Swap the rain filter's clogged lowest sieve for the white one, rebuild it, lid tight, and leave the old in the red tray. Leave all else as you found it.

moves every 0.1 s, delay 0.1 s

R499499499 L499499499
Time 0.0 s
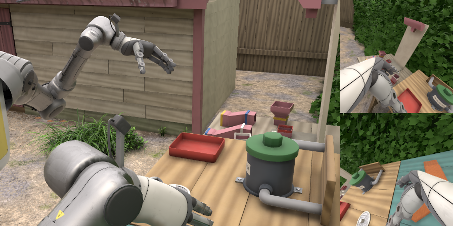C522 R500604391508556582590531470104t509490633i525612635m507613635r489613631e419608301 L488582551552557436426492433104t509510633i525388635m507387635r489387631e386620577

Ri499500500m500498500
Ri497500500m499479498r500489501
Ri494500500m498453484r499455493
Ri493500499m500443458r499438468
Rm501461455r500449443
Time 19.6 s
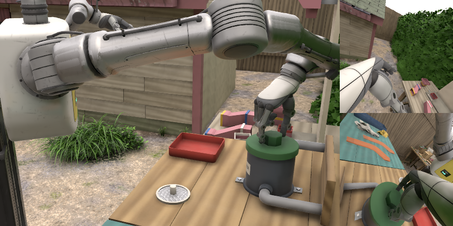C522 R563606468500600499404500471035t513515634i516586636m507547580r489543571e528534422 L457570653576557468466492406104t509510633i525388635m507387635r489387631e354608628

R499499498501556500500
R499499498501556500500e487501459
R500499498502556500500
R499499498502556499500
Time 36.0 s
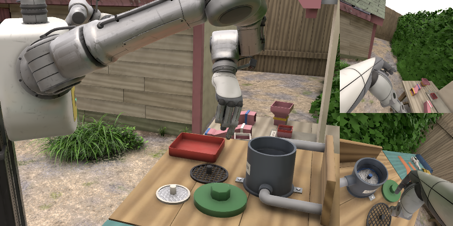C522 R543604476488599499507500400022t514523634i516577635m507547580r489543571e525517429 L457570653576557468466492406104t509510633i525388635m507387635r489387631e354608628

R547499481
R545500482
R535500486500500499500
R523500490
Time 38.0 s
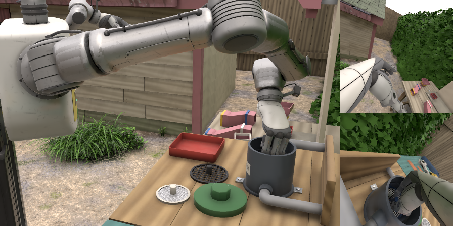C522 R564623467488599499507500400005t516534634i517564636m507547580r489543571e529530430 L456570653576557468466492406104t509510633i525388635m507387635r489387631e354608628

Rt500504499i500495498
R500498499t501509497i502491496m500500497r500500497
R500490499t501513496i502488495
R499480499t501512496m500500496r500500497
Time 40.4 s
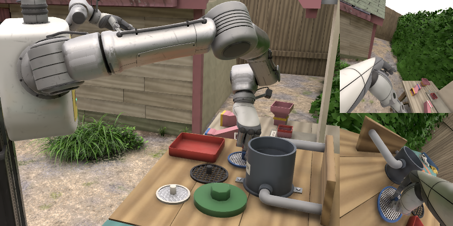C522 R554636501488599499507500400003t516536634i517561635m507548568r489546560e531540461 L457570653576557468466492406104t509510633i525388635m507387635r489387631e354608628

Rt502516495
Rt501516495
Rt501516495
Rt501516495
Rt500508498i501492498
R500500498t500501500i500499500
Rt500499500i500501500
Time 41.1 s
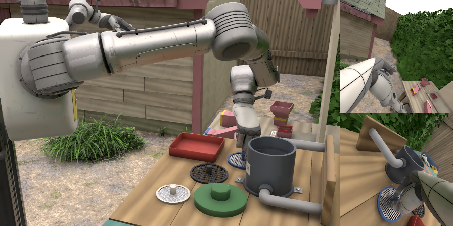C522 R554636501488599499507500400005t516535634i517562636m507548568r489546560e531540461 L457570653576557468466492406104t509510633i525388635m507387635r489387631e354608628

R500501499
R499500499t500500499i500501499
R499499499t500499500
R499491498t499495500i499505500m500500501r500500501
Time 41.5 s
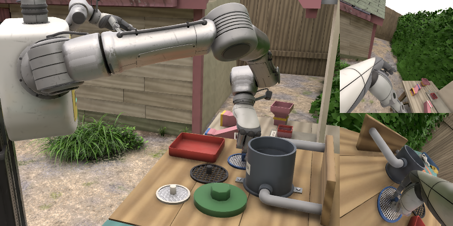C522 R554636501488599499507500400006t516534634i517564635m507548568r489546560e532540461 L457570653576557468466492406104t509510633i525388635m507387635r489387631e354608628

R500478497t499492500i499510500m500500502r500498505
R501463495t498490500i499513500m500499508r500499506e496475494
R501452492t499491500i500511500m499499505r500499506
R503446486t499495500m499498505r500499506
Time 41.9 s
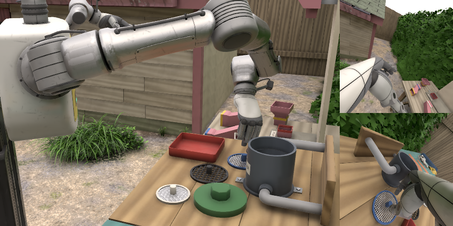C522 R555620498488599499507500400025t514522634i516578635m507547574r489544567e530531457 L457570653576557468466492406104t509510633i525388635m507387635r489387631e354608628

R505446481m500500506
R508454472m500500505
R512467460m500501503r500500501
R515481451
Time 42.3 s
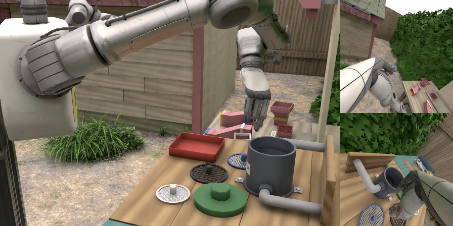C522 R558604488488599499507500400026t514521634i516580635m507547579r489544571e527519444 L456570653576557468466492406104t509510633i525388635m507387635r489387631e354608628

R517493447e496493463
R514501453e497497470
R510506466e499502480
R505507480e500504490
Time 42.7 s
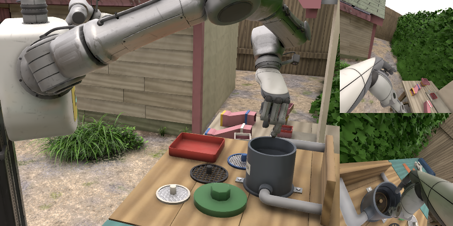C522 R563604468488599500507500400026t514521634i517580635m507547580r489544571e525517430 L456570653576557468466492406104t509510633i525388635m507387635r489387631e354608628

R502504492
hold
hold
hold
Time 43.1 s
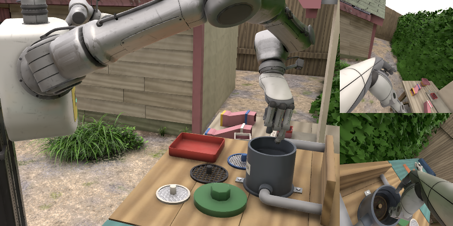C522 R564604467488599499507500400026t514521634i517580635m507547580r489544571e525517429 L456570653576557468466492406104t509510633i525388635m507387635r489387631e354608628

R499511498t501503500i500498500
R500523499t501505500i500496500
R500536499
R500541499t501504500i500496500
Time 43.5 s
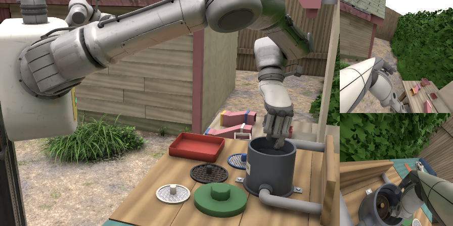C522 R564613467488599499507500400021t514525634i517577635m507547580r489544571e527522431 L457570653576557468466492406104t509510633i525388635m507387635r489387631e354608628

R499540498i500496500
R499533498t500503500
R499525498t500503500i499496500
R499518499t500503500i499496500
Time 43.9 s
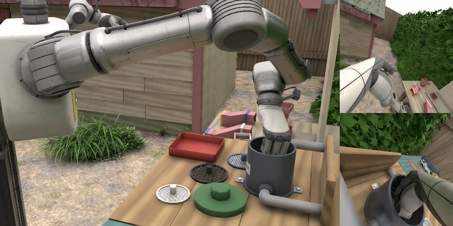C522 R564629467488599499507500400015t515529634i516572635m507547580r489544571e530531433 L457570653576557468466492406104t509510633i525388635m507387635r489387631e354608628

R499510499t501503500i500496500
Rt500503500i500495500
Rt501503500
Rt500503500i500495500
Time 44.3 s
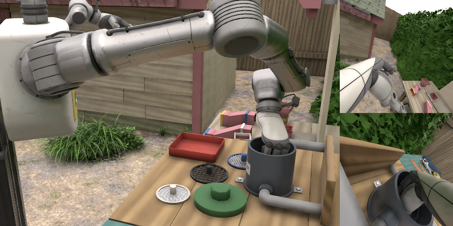C522 R564630467488599499507500400009t516532634i517567635m507547580r489544571e530533433 L456570653576557468466492406104t509510633i525388635m507387635r489387631e354608628

Rt501503500i501495500
Rt501503500i501495500
Rt501504500i501495500
Rt500502500i500497499
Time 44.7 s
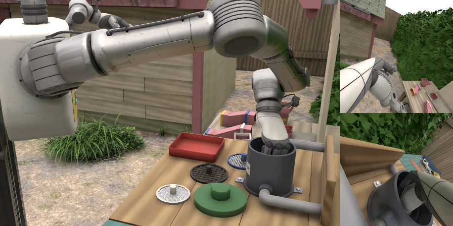C522 R564630467488599499507500400004t516535634i517563636m507547580r489544571e530533433 L457570653576557468466492406104t509510633i525388635m507387635r489387631e354608628

Rt501506498i501493497m500500498r500500498
R499498499t501507498i501493497m500500496r500500497
R499487499t501509498i501492498r500500497
R499474499t501509498i501492498m500500497r500500497
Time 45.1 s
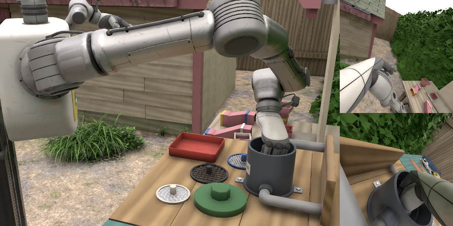C522 R564629467488599499507500400004t516535634i517562635m507547577r489544568e530531433 L457570653576557468466492406104t509510633i525388635m507387635r489387631e354608628

R499459499m500500497r500500497e492475496
R499449499t501509498i502490497m500500497r500500497
R499444499t501510497m500500497r500501497
R499447499t501512496i502488496m500500497r500501497
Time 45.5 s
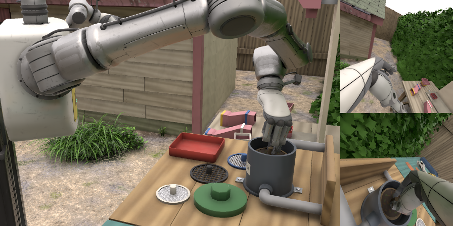C522 R564609467488599499507500400003t516535634i518562636m507547573r489544564e526520430 L456570653576557468466492406104t509510633i525388635m507387635r489387631e354609628

R495461504t501514496i501487495m500500497r500501497
R489477512t501515495i502485494m500500497
R479491524t502517494i503483493m500500497r500501498
R470497534t502517495m500501498e501495525
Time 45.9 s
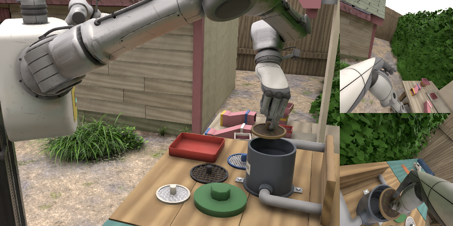C522 R559598473488599499507500400002t516536634i517561635m507548569r489545561e523514431 L457570653576557468466492406104t509510633i525388635m507387635r489387631e354608628

R465500540t502517495r500501499e501496530
R463499541t501517495m500501499e501498532
R463499540t501517494i502484494e501500533
R464500540t502517494e500501534
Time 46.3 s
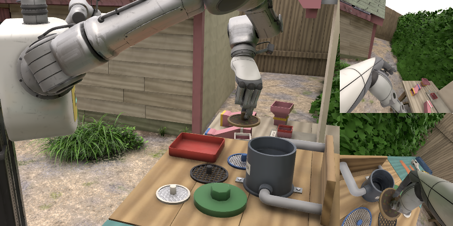C522 R543598493489599499507499400003t516536634i517561635m507549568r489546560e524512444 L457570653576557468466492406104t509510633i525388635m507387635r489387631e354608628

R464500541t502517494e498502536
R464501541t502516495e497503538
R464505540t501516495e496505539
R465512538t501516495
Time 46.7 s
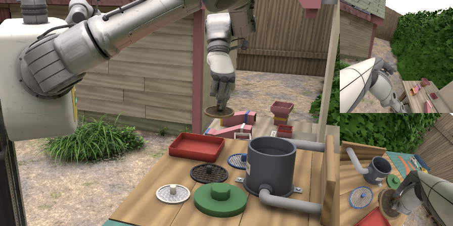C522 R529599511489599498507499400003t516536634i517561636m507549568r489546560e523513460 L456570653576557468466492406104t509510633i525388635m507387635r489387631e354608628

R470525532t501516494
R478536525t501516494
R487547514t501516495
R493551506t501516495
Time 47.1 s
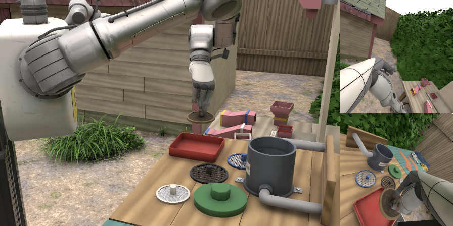C522 R521616520488599498507499400003t516536634i517561635m507549568r489546560e524523473 L457570653576557468466492406104t509510633i525388635m507387635r489387631e354608628

R497551501t501516495e505533516
R499546499t501517495e504530513
R500534498t501517495e503523508
R500522499t501517495
